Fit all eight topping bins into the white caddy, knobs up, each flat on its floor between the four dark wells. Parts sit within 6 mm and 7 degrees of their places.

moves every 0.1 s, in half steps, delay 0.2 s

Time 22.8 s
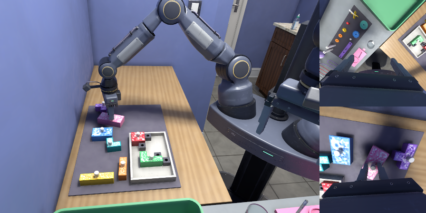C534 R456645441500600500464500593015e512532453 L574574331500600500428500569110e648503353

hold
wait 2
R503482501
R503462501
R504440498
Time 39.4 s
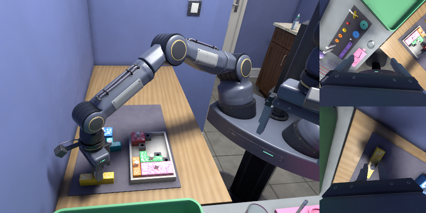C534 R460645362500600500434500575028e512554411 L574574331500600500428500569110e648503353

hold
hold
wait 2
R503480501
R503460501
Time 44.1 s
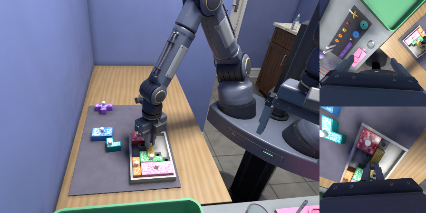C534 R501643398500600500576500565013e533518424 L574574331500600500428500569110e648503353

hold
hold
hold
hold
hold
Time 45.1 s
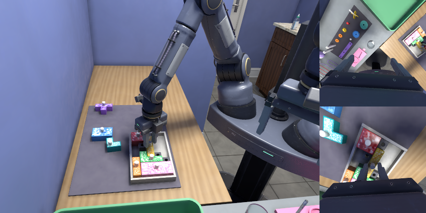C534 R501641398500600500576500565028e535516425 L574574331500600500428500569110e648503353

R447474520
R420486532
R399494540
R388500545
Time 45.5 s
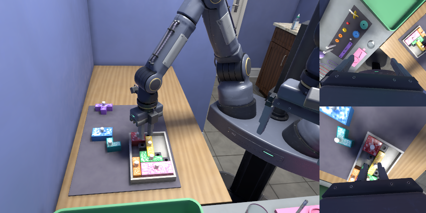C534 R493633401500600500576500565028e533515431 L574574331500600500428500569110e648503353

R383508547
R390514544
R403518538
R426518530
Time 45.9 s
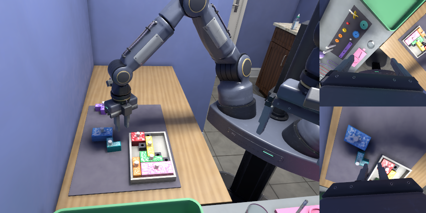C534 R467634411500600500576499565028e521525433 L574574331500600500428500569110e648503353

R454514519
R476506509
R491500504
hold
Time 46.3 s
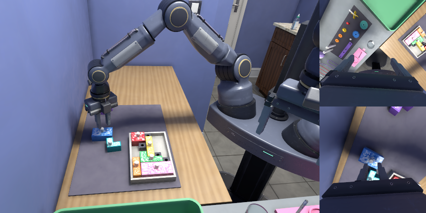C534 R454638416501600500576499565028e514533434 L573574331500600500428500569110e648503353

hold
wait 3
R504498498
hold
hold
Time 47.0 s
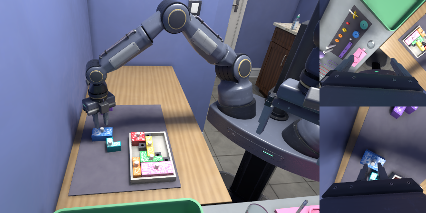C534 R452638416500600500576500565028e514534434 L574574331500600500428500569110e648503353

R503498501
hold
R503506501
R503524501
R503532501
R503528501
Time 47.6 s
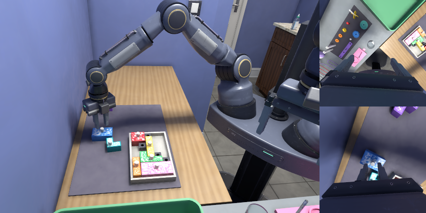C534 R452639416500600500576500565028e514534433 L574574331500600500428500569110e648503353

R503516501
R503506501
hold
hold
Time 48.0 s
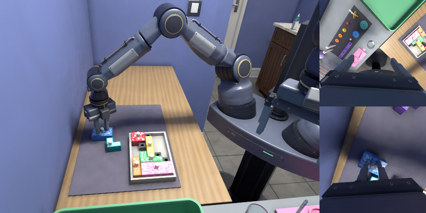C534 R452645416500600500576500565028e512537433 L574574331500600500428500569110e648503353

R502498499500498500472
hold
R503498501
hold
hold
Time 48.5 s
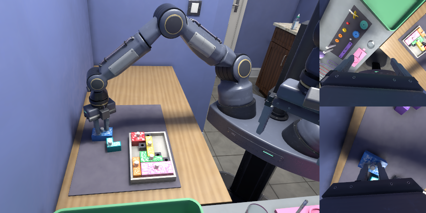C534 R452645416500600500575500566025e512537433 L574574331500600500428500569110e648503353

hold
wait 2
R502480499
R503460501
R506442499498498501500
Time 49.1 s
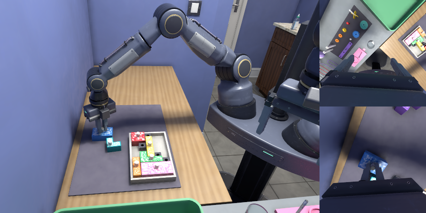C534 R452644416500600500575500566013e512536433 L573574331500600500428500569110e648503353

R513432499500494500500
R531438497500478500500
R553454495500458500500
R580476492500438500500
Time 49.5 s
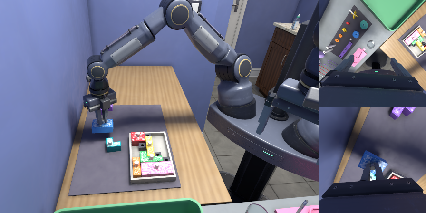C534 R455631416500600500570500572013e518528436 L574574331500600500428500569110e648503353

R602490486500422500500
R615496487500412500500
R617498486500410500500
R619498485502410499500
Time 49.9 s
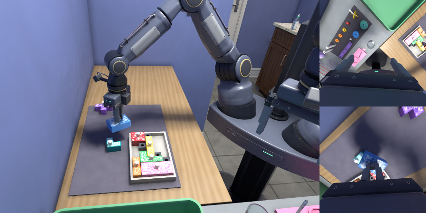C534 R473628414499600500529501596013e525519440 L574574331500600500428500569110e648503353

R615498487502412499500
R607498488499418498500
R591500491499430498500
R566508494500450500500
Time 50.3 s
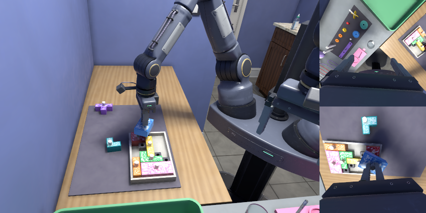C534 R500628411500600500456500590013e536510448 L574574331500600500428500569110e648503353

R540516495500470500500
R519528498502486499500
R506534499
R501522502
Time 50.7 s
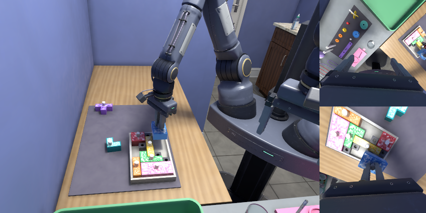C534 R510632410500600500434500575013e537510448 L574574331500600500428500569110e648503353

R501506502498502501500
hold
hold
hold
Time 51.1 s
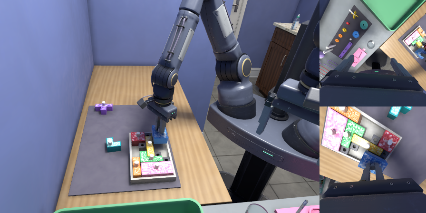C534 R510635410500600500434500575013e535511446 L574574331500600500428500569110e648503353

hold
R500498500
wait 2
R501498502
hold
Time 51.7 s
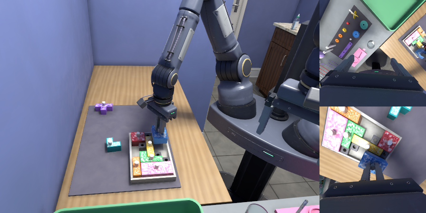C534 R510635410500600500434500575013e535511446 L574574331500600500428500569110e648503353

hold
R503500501
R501502502
R501506502
R501508502
R503508501
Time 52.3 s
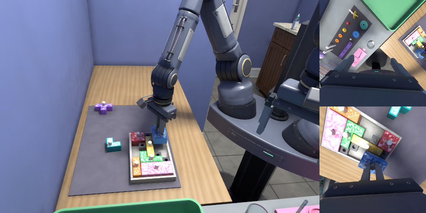C534 R510635410500600500434500575013e535511446 L574574331500600500428500569110e648503353

R503508501
R503508501
R501508502
R500510500
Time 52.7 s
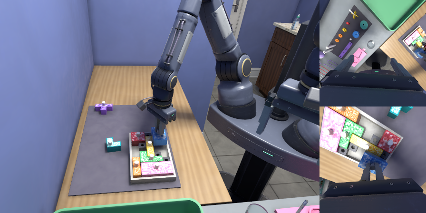C534 R510638410500600500434500575013e534512444 L574574331500600500428500569110e648503353

R502510499
R503508501
R503508501
R503508501
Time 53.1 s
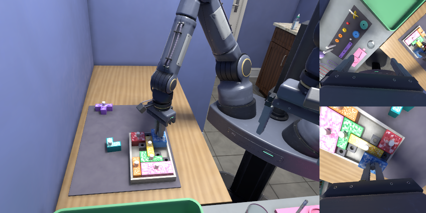C534 R510640410500600500434500575013e532513443 L574574331500600500428500569110e648503353

R501508502
R501508502
R500510500
R502506499
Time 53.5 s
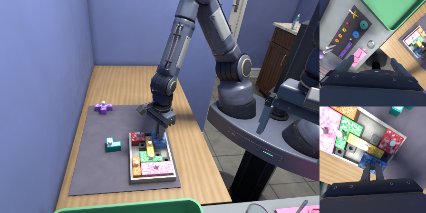C534 R510643410500600500434500575013e531515441 L574574331500600500428500569110e648503353

hold
R503500501
hold
hold
R503500501500500500515
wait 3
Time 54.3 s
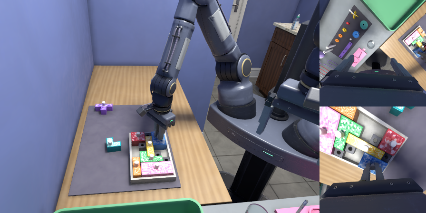C534 R510643410500600500434500575013e530515440 L574574331500600500428500569110e648503353

hold
hold
R501490502
R501472502
R499460503
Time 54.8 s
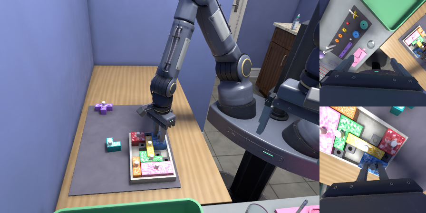C534 R510643410500600500434500575028e530515441 L574574331500600500428500569110e648503353

R494458507
R480464518500504500500
R460474534500508500500
R444484550500510500500
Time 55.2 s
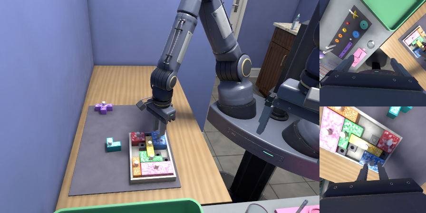C534 R508635411500600500434500575028e535511447 L574574331500600500428500569110e648503353

R425492566500512500500
R416498572500512500500
R413500575500514500500e470522529
R413500575500514500500
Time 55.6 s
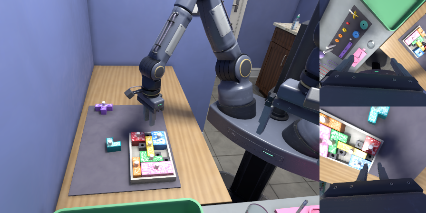C534 R497633421500600500440500580028e533512452 L574574331500600500428500569110e648503353

R412498576501514502500
R414498572501512502500
R414498572500512500500
R413502575500514500500
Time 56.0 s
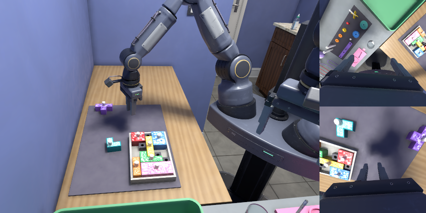C534 R477633437500600500448500586028e526517458 L574574331500600500428500569110e648503353

R415508574501514502500
R422514569501512502500
R427518562501512502500
R443518548501510502500
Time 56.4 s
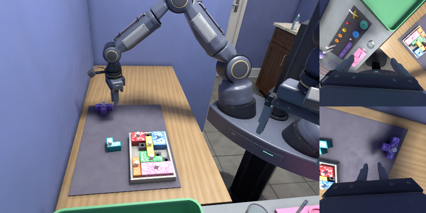C534 R457634453500600500457501590028e518526461 L573574331500600500428500569110e648503353

R464512532501506502500
R481506515
hold
R503500501
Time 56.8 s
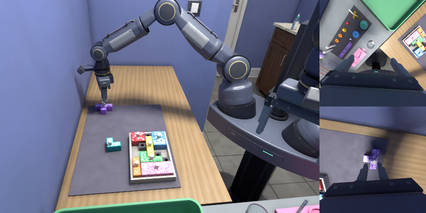C534 R444638464500600500464500593028e510536464 L573574331500600500428500569110e648503353

hold
hold
hold
hold
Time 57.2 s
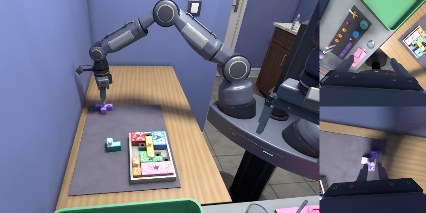C534 R443638464500600500464500593028e510537464 L573574331500600500428500569110e648503353

R504496500
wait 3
R502516499
R501532497
R501530497
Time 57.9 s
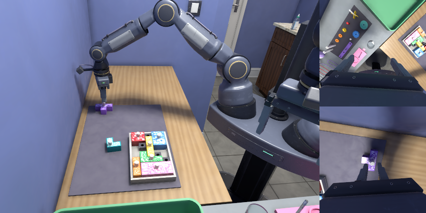C534 R443638464500600500464500593028e509538464 L574574331500600500428500569110e648503353

R502522499
R503510501
hold
hold
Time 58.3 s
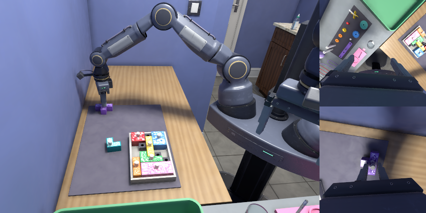C534 R443645464500600500464500593028e508541464 L573574331500600500428500569110e648503353

R502498499500500500472
hold
hold
hold
hold
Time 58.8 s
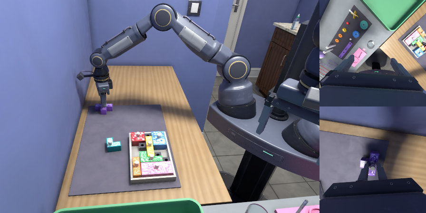C534 R443645464500600500464500593017e507541464 L573574331500600500428500569110e648503353

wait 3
R503480501
R504460500
R505440497
R507430492500496500500
